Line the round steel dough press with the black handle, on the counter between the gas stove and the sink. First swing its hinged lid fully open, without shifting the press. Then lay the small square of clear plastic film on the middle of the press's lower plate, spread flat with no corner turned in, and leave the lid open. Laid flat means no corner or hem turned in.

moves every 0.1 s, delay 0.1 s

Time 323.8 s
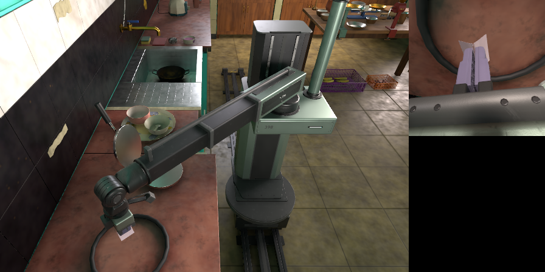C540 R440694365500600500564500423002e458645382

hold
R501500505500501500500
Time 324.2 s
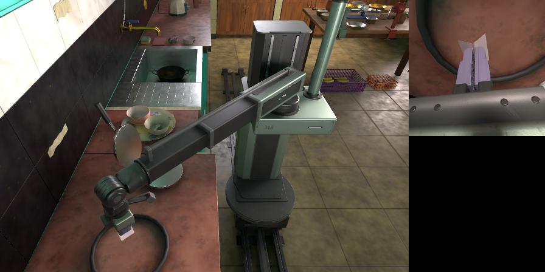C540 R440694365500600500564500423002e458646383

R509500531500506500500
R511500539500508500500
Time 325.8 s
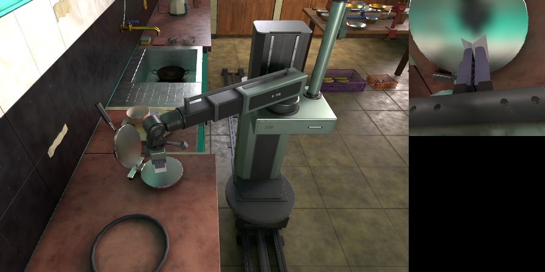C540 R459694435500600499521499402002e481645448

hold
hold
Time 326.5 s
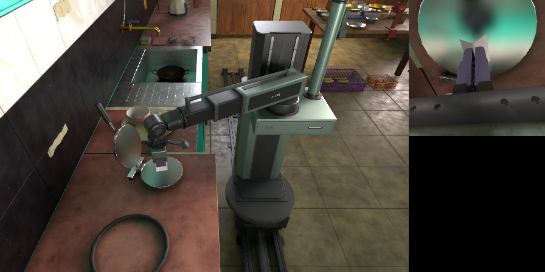C540 R460696437501600500520500402002e482647449

R500517499e501517500
R500510500e501510500
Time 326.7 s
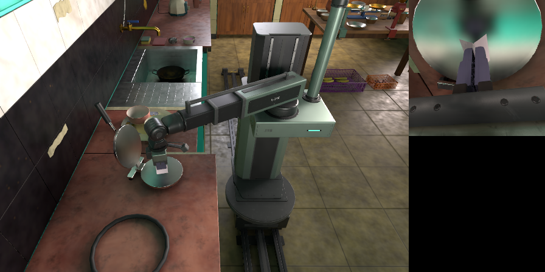C540 R460700437501600500520500402002e482651449

hold
hold
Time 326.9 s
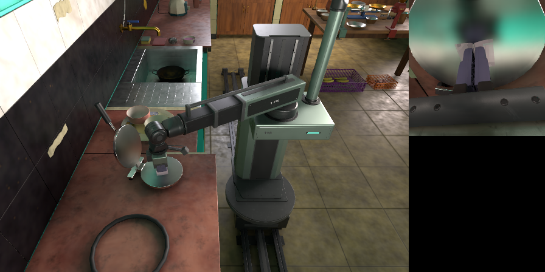C540 R460702437501600500520500402002e482654449

hold
hold
hold
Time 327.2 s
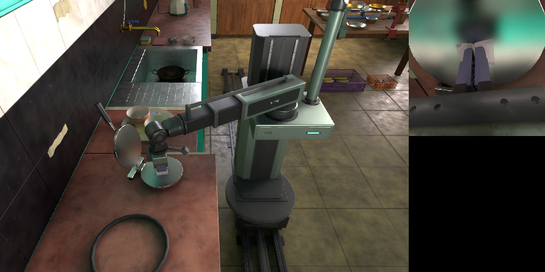C540 R460702437501600500520500402002e482654449

R500501500
R500502500
R500503500
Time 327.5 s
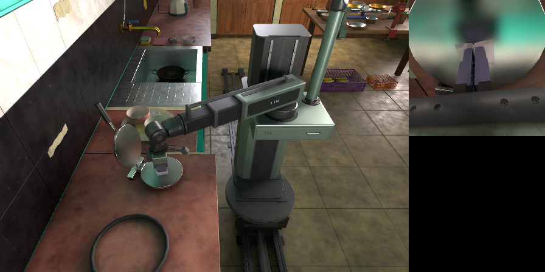C540 R460703437501600500520500402002e482654449

hold
R500502500
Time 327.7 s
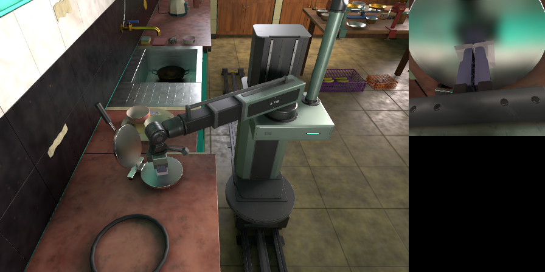C540 R460703437501600500520500402002e482654449

hold
R500501500500500500500
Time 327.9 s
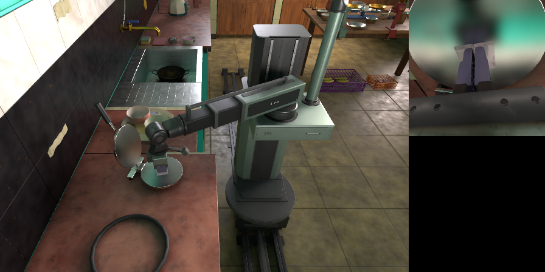C540 R460703437500600500520500402002e482655449

hold
hold
R499501500500500500500
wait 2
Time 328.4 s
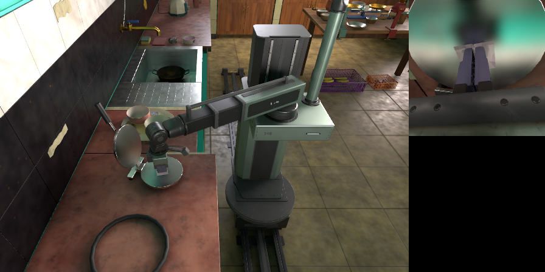C540 R460703437500600500520500402002e482655449

hold
R499501500500500500534
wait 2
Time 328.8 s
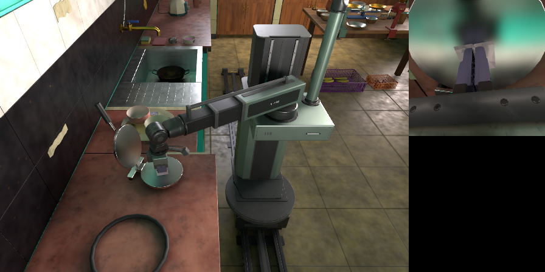C540 R460703437500600500520500402002e482655449

hold
hold
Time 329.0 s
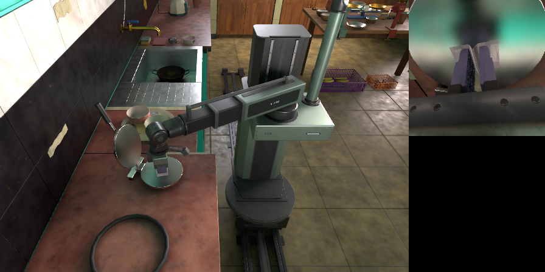C540 R460703437500600500520500402011e482655449

hold
R499501500
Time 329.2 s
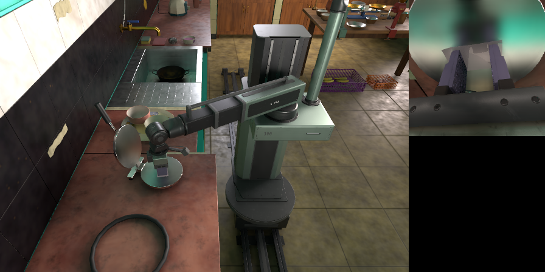C540 R460703437500600500520500402034e482655449

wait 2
R499500500
R499495500e500494501
R499486500e500486500
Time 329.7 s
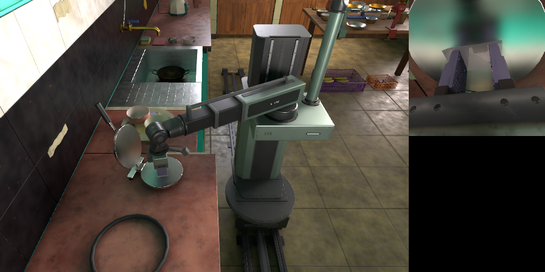C540 R460703437500600500520500402034e482655449

R500477500e500479500
R500474500e500477500
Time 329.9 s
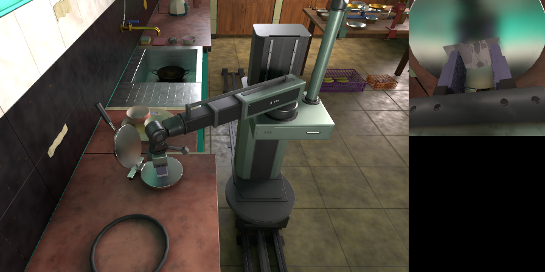C540 R460701437500600500520500402036e482652449

R500474500e500478500
R500476500e500478500
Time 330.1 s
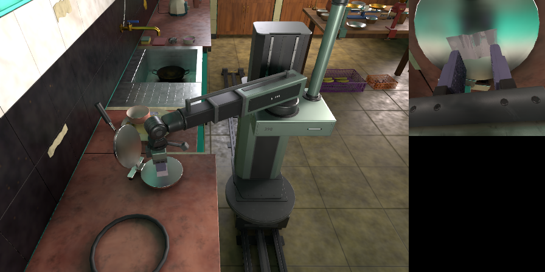C540 R460696437500600500520500402036e482647449

R500482500e500482500
hold
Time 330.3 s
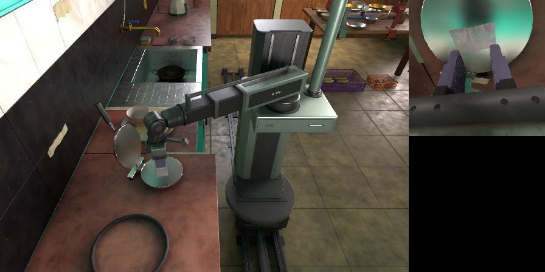C540 R460692437500600500520500402036e482642449

hold
R501501500500500500540
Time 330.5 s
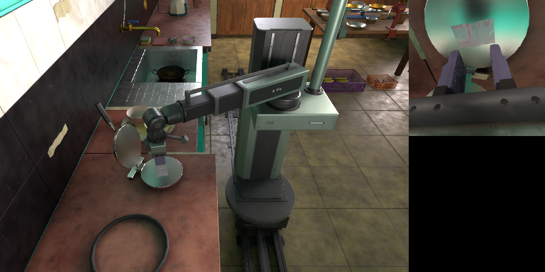C540 R460688437500600500520500402036e482639449

R507500503500500500540
R514500508500500500540
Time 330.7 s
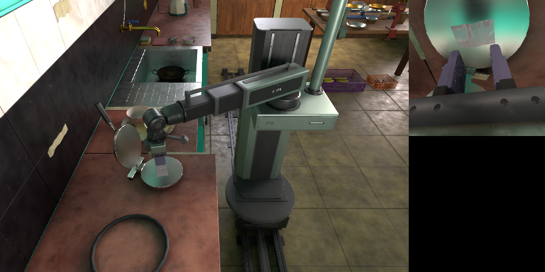C540 R460688437500600500520500402036e482640449

R526500515500500500540
R537500521500500500540
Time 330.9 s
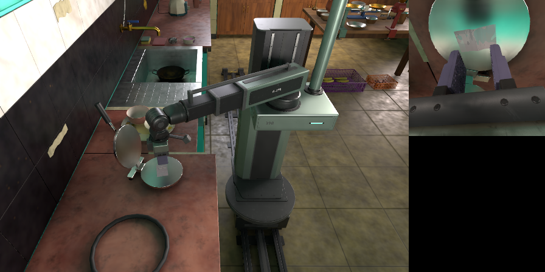C540 R463688439500600500520500402040e485640451

R543500524500500500540
R543500524
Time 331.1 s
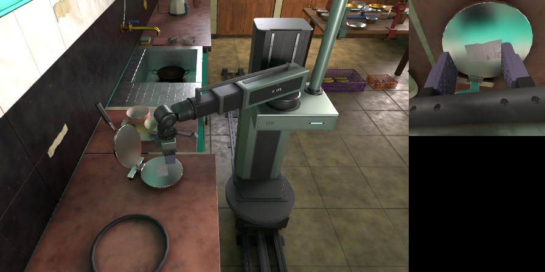C540 R469689442500600500520500402061e493640456

R543500524
R540500522
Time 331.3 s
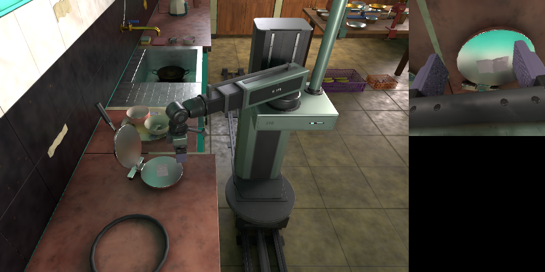C540 R481688449499600500520500402094e503640461

R530500516
R518500510
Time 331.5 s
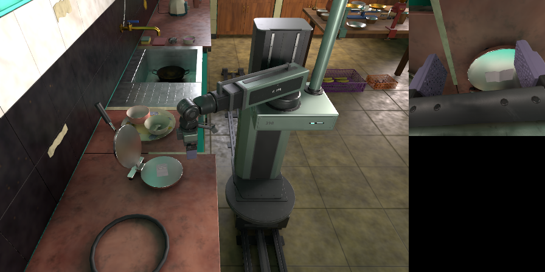C540 R490688454499600500520500402094e512640466

R508500505
hold
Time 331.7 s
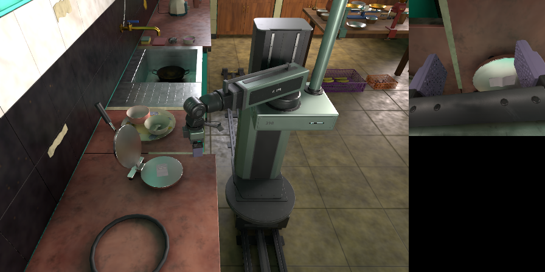C540 R494688456499600500520500402094e516640468

hold
hold
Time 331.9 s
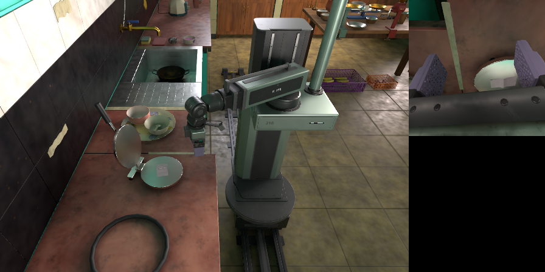C540 R495688456500600500520500402094e517640469

R500500500
hold
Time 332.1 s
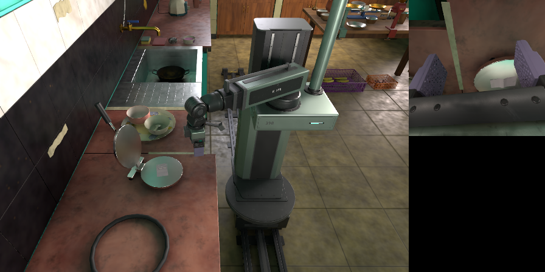C540 R495688456500600500520500402094e517640469

hold
hold
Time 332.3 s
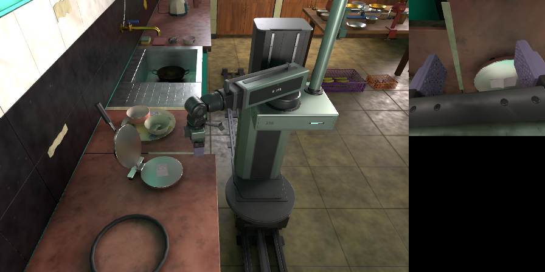C540 R495688456500600500520500402094e517640469

hold
hold
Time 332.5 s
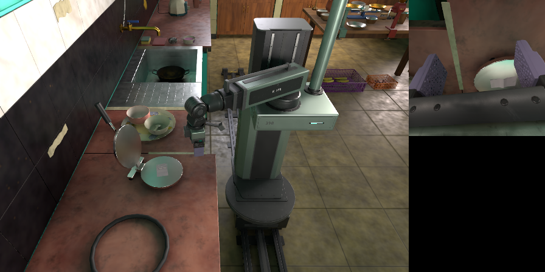C540 R495688456500600500520500402094e517640469

done
